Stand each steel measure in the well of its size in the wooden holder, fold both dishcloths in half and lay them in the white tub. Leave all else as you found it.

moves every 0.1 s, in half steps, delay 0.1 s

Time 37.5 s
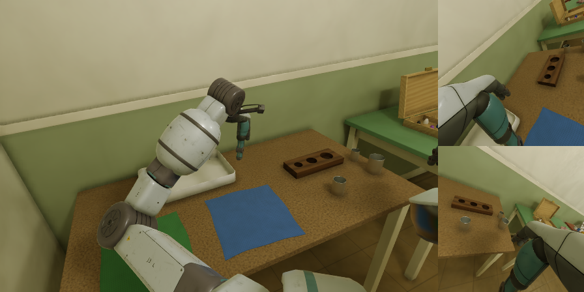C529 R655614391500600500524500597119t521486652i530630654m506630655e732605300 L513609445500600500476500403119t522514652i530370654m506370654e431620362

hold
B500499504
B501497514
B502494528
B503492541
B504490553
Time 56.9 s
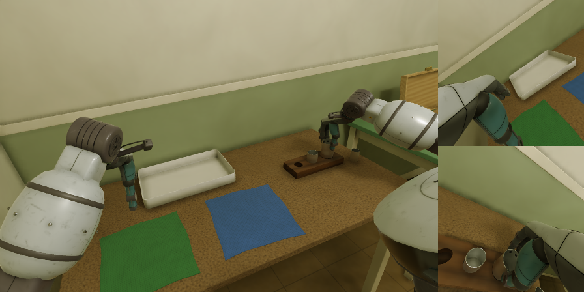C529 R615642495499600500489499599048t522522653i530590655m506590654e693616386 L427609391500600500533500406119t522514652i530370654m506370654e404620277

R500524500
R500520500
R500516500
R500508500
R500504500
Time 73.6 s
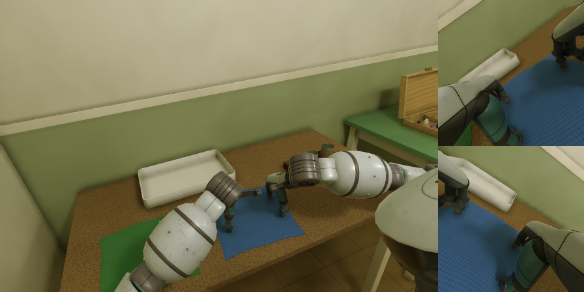C529 R541662424499600500473500596047t521511653i521604655m508554593e662633400 L492662410500600500527500404047t522488653i521396655m509446593e425652306

Rt501500500i501488500 L499510503t500499500i501512500
Ri502488500 Lt500501500i501512500
Ri502488500 Li501512500
Ri501487500 Li502512500
Ri501487500 Li502514500
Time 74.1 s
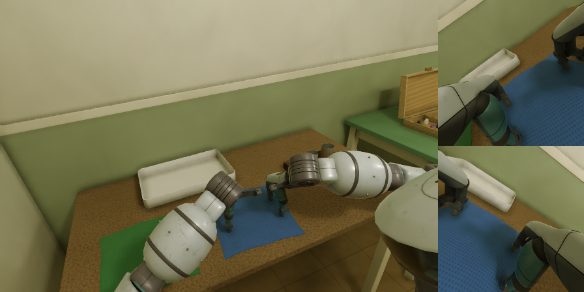C529 R541662425499600501473499596043t521511653i521596655m508554593e662632400 L492662411500600501527501404043t521489653i521404655m509446593e424652306

Rt500508500i501491499m500500499 Lt501487500i502513498m500500498
R501512496t501521498i503479495m500500497 Lt501475497i503524494m500501496
Rt502531495i505468491m500499496 Lt502465494i505532491m500501496
Rt502532494i504472492m500500496 Lt503467494i504522493m500500496
Rt502526494i503483495m500500496 Lt502478495i502515496m500500496
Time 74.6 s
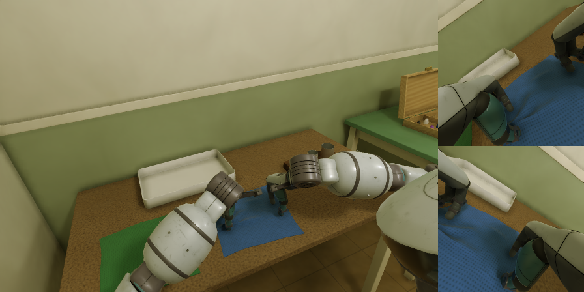C529 R541663424499600501473499596008t522532651i525568649m508553589e662633399 L493663410500600500527500404003t522464650i526434649m509447589e425652306

Rt501516496i501490498m500500496 L499504503t501486497i501509499m500500496
Rt501512497m500500496 Lt501491498m500500496
Rt501509498i501495499m500500496 Lt500494499i500503500m500500496
Rt500505499i500498501m500500496 Lt500498500i500500501m500500496
Rt500502500i500501502m500500496 Lt499501501i499498502
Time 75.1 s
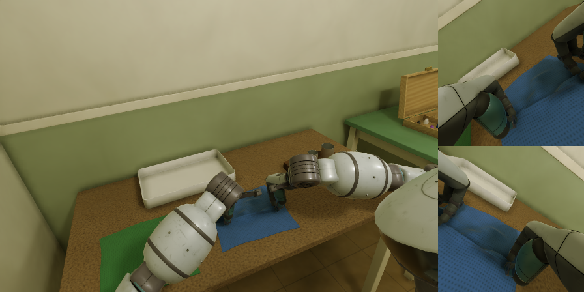C529 R541663424499600500473499596000t523542650i526562649m508554583e662633400 L493663410500600500527500404000t523455650i526439650m509447582e425652306

Rt499499501i499502502m500501497 Lt499503502i499497503m500499498
Rt499498501i499503502 Lt499504502i499496503
Rt499497502i499503502m500501500 Lt499505502m500498500
Rt499501501i500499501m500500502 Lt500499500i500501500m500499502
Rt500508498i501492497 Lt500491498i501508497
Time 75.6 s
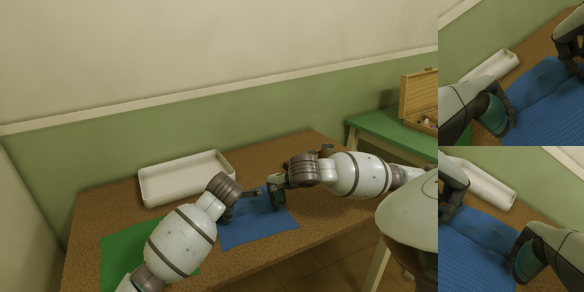C529 R541663424499600500473499596000t523543651i525564652m508555580e662633400 L493663410500600501527500404000t522456651i526437652m509445580e425652306

Rt501514496i503486495m500500501 Lt501486496i502513495m500500501
R500510500t501515495i503486494m500501499 Lt501486496i502513495m500500498
Rm500501498
Ri501485494 Lt501486496i502513495
Rt500515495 Lt501485495i502514494m500499499
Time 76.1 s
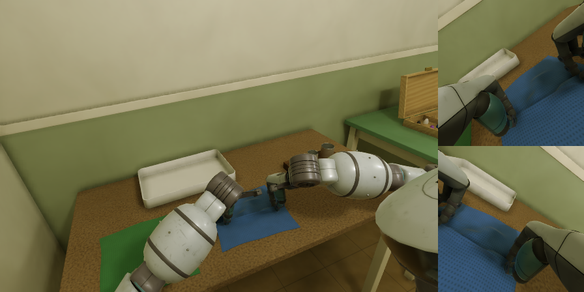C529 R541663424499600501473499596000t523543651i527563653m508556580e662633400 L493663410500600500527500404000t522454651i526440652m509445580e425652306

hold
Rt501516495i503485494 Li503515494
R500508500t501517495m500500499 L498506501t502484495
R500504500i503484494 L498502501
R500490500 L499488503i500515494
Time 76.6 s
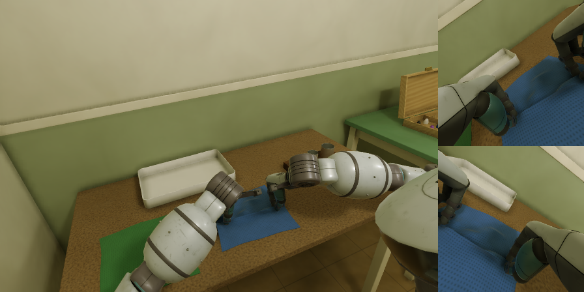C529 R541663425499600500473499596000t523543652i528562653m509556579e662633400 L492662410500600500527500404000t522454652i530441653m509444579e425652307

R500470500t500518494i500483493 L501468502t501484494i499515493
R498446501t501519494i499483493 L500446500t502483494i500516492
R498428501499500498500 L499430498t503482494i502517492
R500436500t503520494i503483493 L500436500t503482494
R500466500i503483493 L500468500
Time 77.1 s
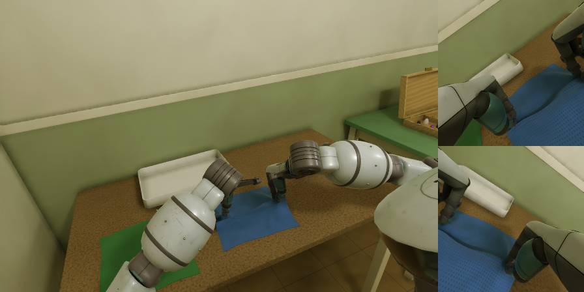C529 R541649424500600500473500596000t521542653i527561654m509556578e660626402 L492649410500600501527501404000t520454652i526441653m509444579e425646312

Ri502482492 Li503516493
Rt503520494
R500500500 L500500500t503484495i503514494m500500499
R500492500i501481492 L500492500t502492497i502507497m500499497
R500482500t504520493 L502482499t501500500i499499500
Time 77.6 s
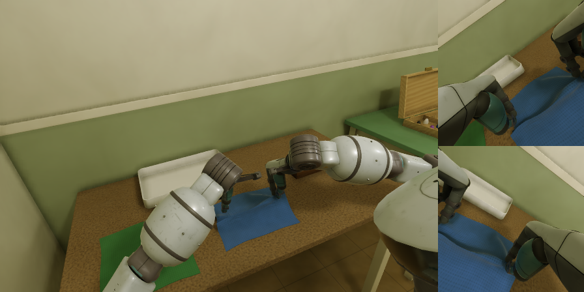C529 R541647424500600500473500596000t519544653i528561654m509556578e659625403 L492647410500600500527500404000t521453652i530441654m509443578e425646313

R500482500t504521493i502480491 L502484499t500502500i497497501m500501500
Rt505522493i502480491 Lt500502500m500502504
Rt505522493 Lt501500500m500502506
Lt501491497i501509496m500501506
Lt502483494i502517492m500500502
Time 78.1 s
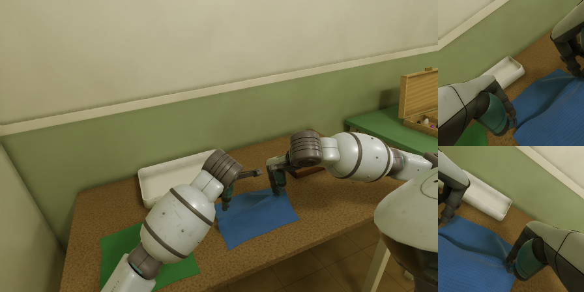C529 R541645425500600500473500596000t518545653i525561654m509556578e659624403 L493645410500600500527500404000t521455652i527439654m509445582e425645313

Li502514494
Lt501500499i499497500m500500503
L500504500t500520502i498475503m500500507
L502510499t500530502i496463502m500500508
L502514499t500524501i496473500m500500507
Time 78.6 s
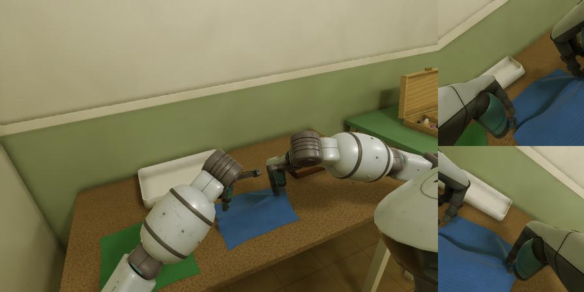C529 R541645424500600500473500596000t518545653i525561654m509556578e659624403 L493646410500600500527500404018t521470653i526417656m509445589e425645313

L502514499t500511500i496486499
L501514497
L503514497i499499500
L504514499t501499500
L502514499t500499500
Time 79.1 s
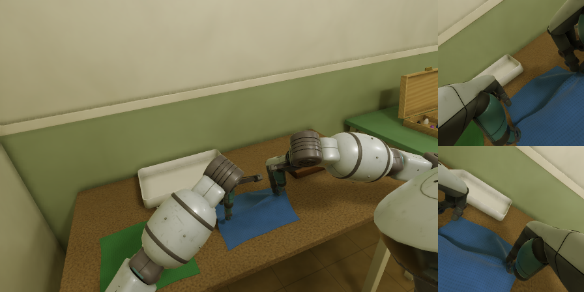C529 R541645424500600500473500596000t518545653i525561654m509556578e659624403 L493650410500600500527500404036t521481653i522404655m509446593e425647312

L501516497
L501516497t500499500i500501499
L503516497
L504516499
L504514499
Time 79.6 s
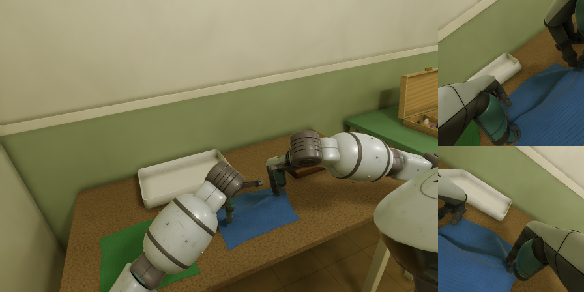C529 R541645424500600500473500596000t518545653i525561654m509556578e659624403 L494654409500600500527500404034t521480653i522405654m509446593e425650310

L502514499
L501514497
L501514497
L502510499
L502506499
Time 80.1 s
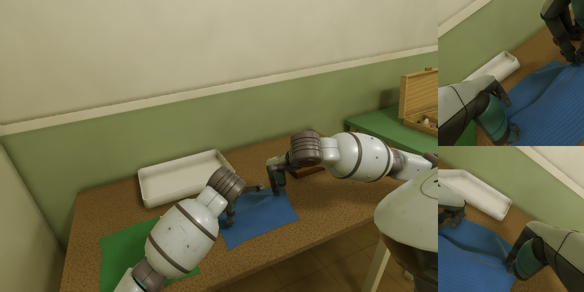C529 R541645424500600500473500596000t518545653i525561654m509556578e659624403 L494658409500600500527500404034t521480653i522405654m509446593e426651309

hold
hold
L498508501
L498518501
L500522500e496504489
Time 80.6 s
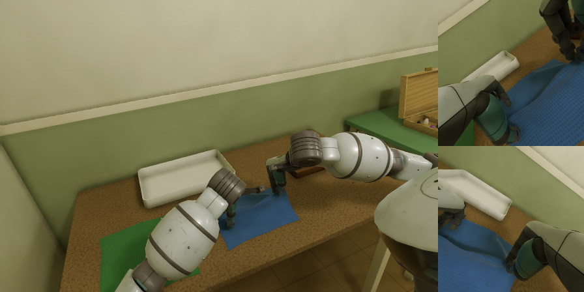C529 R541645424500600500473500596000t518545653i525561654m509556578e659624403 L494660409500600500527500404034t521480653i522405654m509446593e426652308

L500518500
L500512500
L499510498
hold
Lt501496500i500504500m500500498
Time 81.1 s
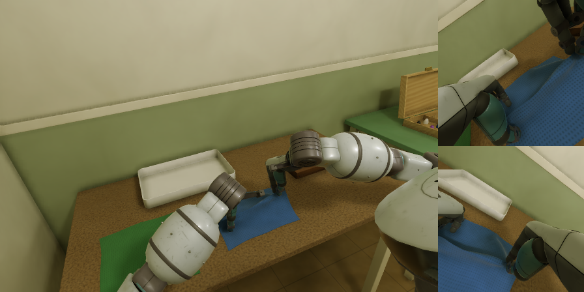C529 R541645424500600500473500596000t518545653i525561654m509556578e659624403 L494662409500600501527501404034t521479653i522405654m509446593e425653307

Lt501493500i501507500m500501496
Li501508500
Lt500493500m500500496
Lt501487498i501512498m500500496
L500508500t501480496i502519496m500500496
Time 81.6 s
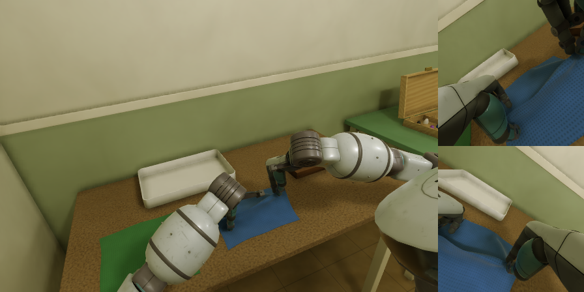C529 R541645424500600500473500596000t518545653i525561654m509556578e659624403 L494662409500600500527500404024t521474653i523413654m509446587e425653307

Lt501479496i502517496m500500496
Lt502483496i502512497m500500496
Lt501488498i501508499m500500496
Lt501491498i501506499m500500497
Lt500493499i501506499m500499497
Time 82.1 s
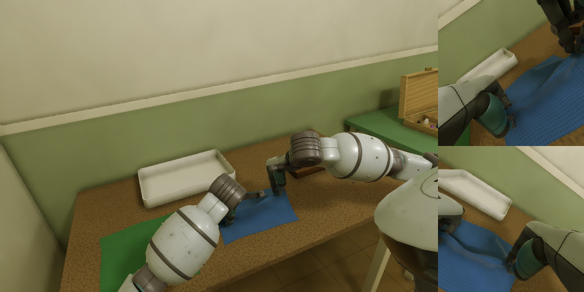C529 R541645424500600500473500596000t518545653i525561654m509556578e659624403 L494663409500600500527500404000t523452649i525432651m509446581e425653306

Lt500493498i501507498
Lt500493499i501506499m500498499
L498504501t500494499m500499499
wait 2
L500502500
L498498501
L498486501
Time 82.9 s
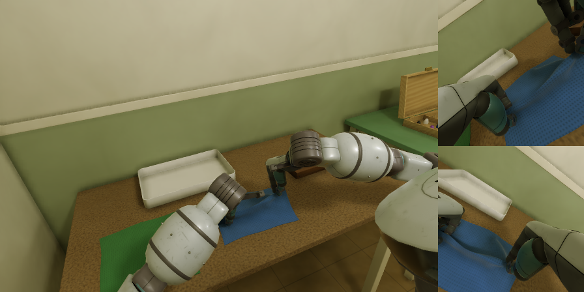C529 R541645424500600500473500596000t518545653i525561654m509556578e659624403 L494663409500600500527500404000t523452650i525432652m509444578e425653306

L498470501i501506499
L497456499t500495499
L496446499
L496444499500498500500t500493498i501507498
L496448499t500492498
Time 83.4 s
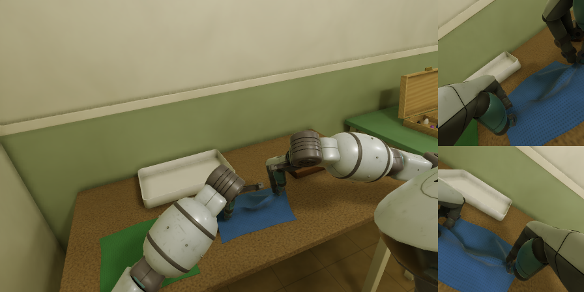C529 R541645424500600500473500596000t518545653i525561654m509556578e659624403 L493653409500600501527501404000t523452651i526432653m509444578e425648310

L497464499
L498480501
L500492500i501508497
Lt500492497
L500500500
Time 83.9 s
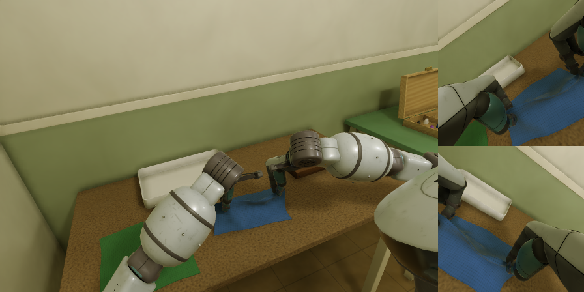C529 R541645424500600500473500596000t518545653i525561654m509556578e659624403 L493646408500600500528500404000t523452651i525432653m509444578e425646312

hold
hold
R499494504 L498494505
R497486514 L497486514
R491468529 L493470528e502476525
R488454543 L488454543
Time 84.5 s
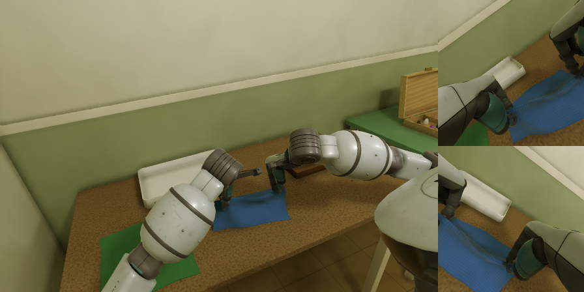C529 R540641428500600500473500596000t518545653i525561654m509556578e657622404 L492642412500600500528500404000t523452651i525432653m509444578e425643315

R485444552 L483444553
R484442557 L484444557
R483444559 L482444557
R482450557 L482448557
R485470552 L485470552
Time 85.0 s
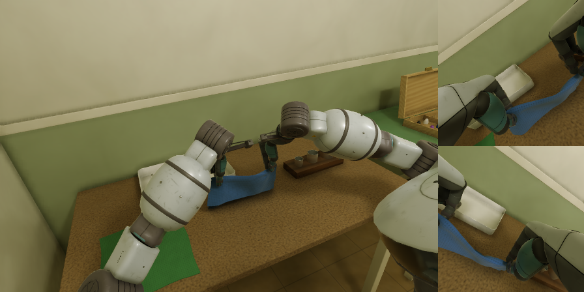C529 R536627443500600499473501596000t518545653i525561654m509556578e650614407 L487627427500600500528500404000t523452651i525432653m509444578e430634327

R488496538 L490498538
R499530504 L499530504
R508554469 L508554469e485530465
R515562448 L515562448e479536452
R518558443 L515558441
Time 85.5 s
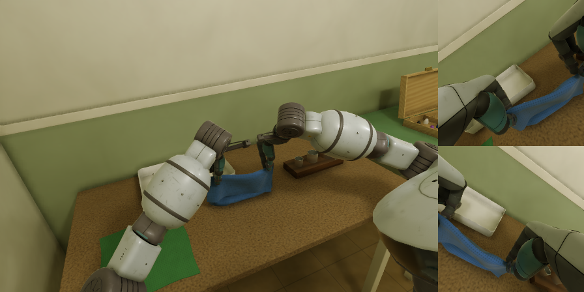C529 R536635442500600500473500596000t518545653i525561654m509556578e652618406 L488635425500600500528501404000t523452651i525432653m509444578e429638323

R518558443 L517558441
R517556441 L518556443
R518552438 L519552440
R519550436 L519548436
R519546434 L519546434
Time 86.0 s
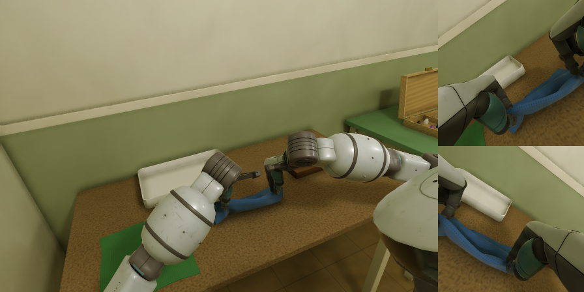C529 R541650425500600501473499596000t518545653i525561654m509556578e660626402 L493650409500600501528501404000t523452651i525432653m509444578e425648311

R519544436 L519546436e486518454
R516540443 L516540443
R514534450 L515534452
R510522469 L509524467
R505512483 L505512483
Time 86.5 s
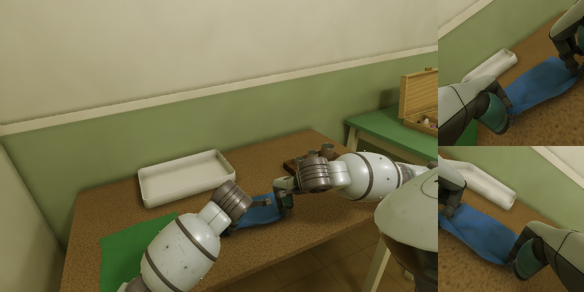C529 R545659411500600501473500596000t518545653i525561654m509556578e664631399 L497660395500600501528501404000t523452651i525432653m509444578e422653300

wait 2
R500500500 L500500500
hold
Lt500492498
Lt499501500i499499500m500500502
L500502500t499516502i498484502m500501509
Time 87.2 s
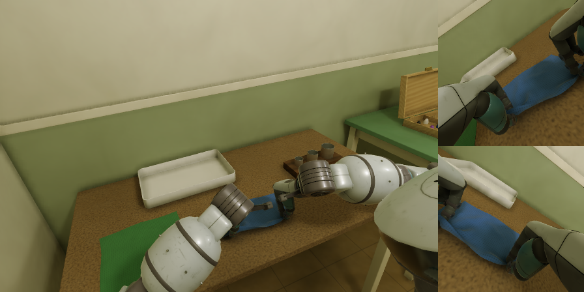C529 R545660410500600500473500596000t518545653i525561654m509556578e664631399 L497661394500600500528500404000t523452651i525432653m509444578e422653300

Lt499527502i497478502m500500509
Lt499525501i497477501m500501510
L500498500i498486500
L500496500m500501504
L500492500
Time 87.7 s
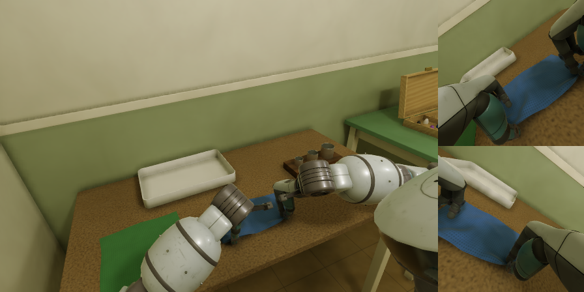C529 R545660410500600500473500596000t518545653i525561654m509556578e664631399 L497661394500600500528500404034t521479653i521405655m509446591e422653300

L500490500
L502490499
L503492497
L504492494
L506494494
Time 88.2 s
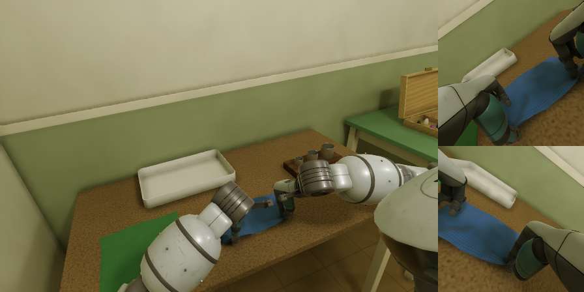C529 R545660410500600500473500596000t518545653i525561654m509556578e664631399 L497658393500600500528500404035t521481653i521404655m509446592e422652301

L506496494
L504498494501500502500
L502500495
hold
L502500499
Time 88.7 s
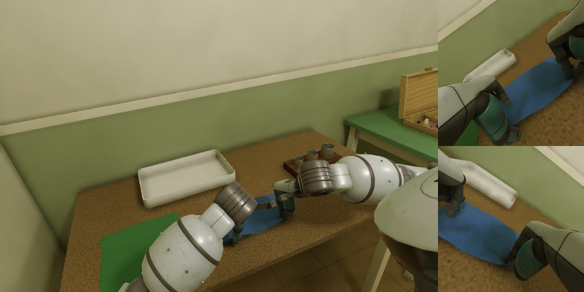C529 R545660410500600500473500596000t518545653i525561654m509556578e664631399 L498658392499600501528501404035t521481653i521404655m509446592e422652301

hold
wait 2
L498502501t500502500i500497499
L499504503t500506500i500493499
L498506507i500493500
L499508509
